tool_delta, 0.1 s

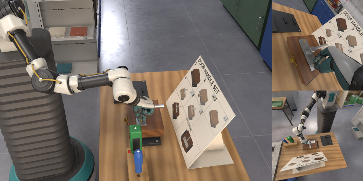R 8 903 1017, -2 100 -3, 77 3 64, 1, tips 15 38 125, 24 55 125, 7 55 126, -10 40 64, -21 39 57. Base. Camera 1010, -1 60 80, 100 1 0

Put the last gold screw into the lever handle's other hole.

R500500501500500500499t500502499i499499499m500499500r500500500l500500500 B500500500
